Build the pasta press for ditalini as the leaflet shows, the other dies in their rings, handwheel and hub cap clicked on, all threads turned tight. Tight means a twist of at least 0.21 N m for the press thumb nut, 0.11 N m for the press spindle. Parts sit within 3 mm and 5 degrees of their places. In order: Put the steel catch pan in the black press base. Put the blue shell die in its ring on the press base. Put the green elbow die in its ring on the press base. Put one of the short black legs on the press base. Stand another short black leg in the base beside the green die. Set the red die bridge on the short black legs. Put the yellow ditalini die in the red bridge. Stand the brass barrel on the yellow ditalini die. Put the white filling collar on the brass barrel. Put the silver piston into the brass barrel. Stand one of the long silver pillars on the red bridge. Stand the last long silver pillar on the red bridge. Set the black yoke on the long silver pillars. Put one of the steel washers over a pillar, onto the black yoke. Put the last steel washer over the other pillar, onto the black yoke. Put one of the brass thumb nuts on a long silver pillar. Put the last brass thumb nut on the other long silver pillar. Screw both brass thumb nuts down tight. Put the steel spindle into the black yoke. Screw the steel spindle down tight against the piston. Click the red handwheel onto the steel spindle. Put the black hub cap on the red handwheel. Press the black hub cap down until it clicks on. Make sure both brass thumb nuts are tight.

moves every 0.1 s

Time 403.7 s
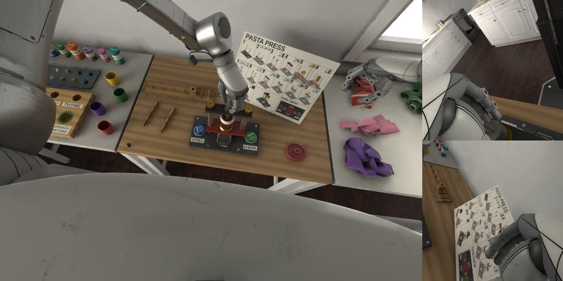C566 R609607337499600501456498590037t514524634i525577635m507578635r489543571e655541234 L516630344499600500428499569029t515472634i526426635m507427636r489457571e436528349 E509566

L498498499500443498500
L499498499500443499500
L500499498500443499500t500497500i500503500m500504499
L500498498501443499500t501495500i500504500m500501499
L499498498501456499500i500504500
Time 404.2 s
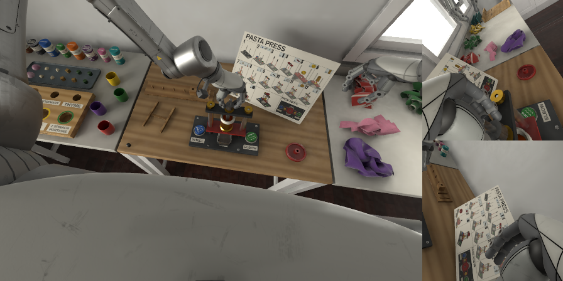C566 R609607337499600501456498590037t514524634i525577635m507578635r489543571e655541234 L516630344500600499403499475024t515469634i526429635m507428635r489457571e428519346 E509566

L497499499501478500500t500496499i500501499m500503499
L497499500501493500500t502481494i499508498m499511497r500500498
Lt504467486i497515495m499518493r500500497
Lt504463482i497518493m499519491r500500497
L499499499500512500500t504465485i497519494m499519492r500500497
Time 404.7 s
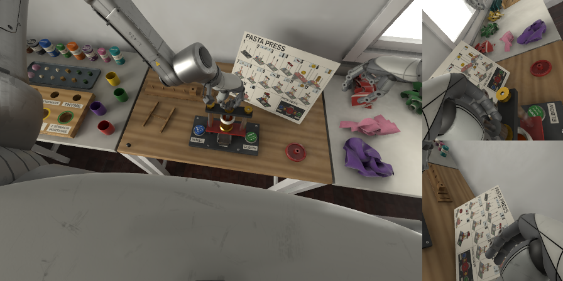C566 R609607338499600501456498590037t514524634i525577635m507578635r489543571e655541234 L516630344500600500406500466019t516465633i525431635m507430635r489457568e430518346 E509566

L499499500500534500500t503468486i498518494r500500497
L499499500500550500500t503470487i498516494m499517493r500500497
L498499500500556500500t502474490i498512496m500514495r500499497
L498499500500556500500t501480493i498508497m500511496r500499497
L499500500500556500500t500484495i498507498m500510496r500499497
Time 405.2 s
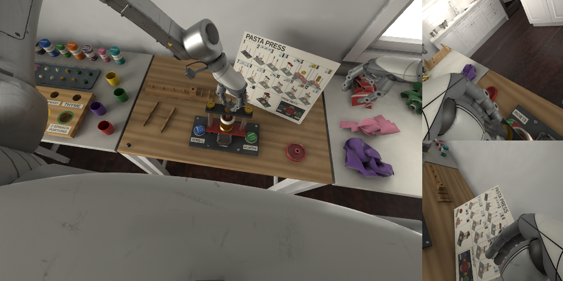C566 R609607337499600501456498590037t514524634i525577635m507578635r489543571e655541234 L516630344500600501416500555019t516466633i526431635m507430635r489456563e429525347 E509566

L499500499500556500500t500487496i498506498m500508497
L499499499500556500500t500489497i499506499r500499498
L499500499500556501500t500488496
L499500499500556501500t500485495i499507498m500509496r500498499
L499499499500556501500t500484495
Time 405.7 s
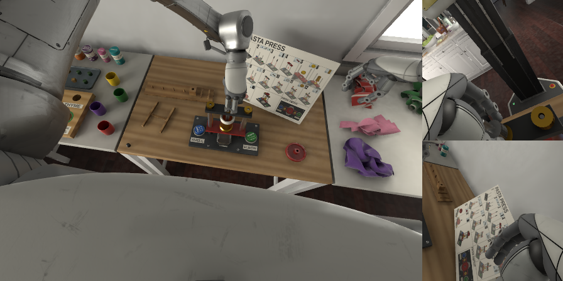C566 R609607337499600501456498590037t514524634i525577635m507578635r489543571e654541234 L516630344501600500505500600020t516467634i526432635m507431635r489454560e451531349 E509566

L499499499500556501500t500482494i498508497m500510496e556499491
L499499498501555501500t500491498i499504499m500505499
L499499498501555501500t500501500i500500501m500500501r500501500
Li500499500m500499500
L498500498500488501500i500499500m500499500
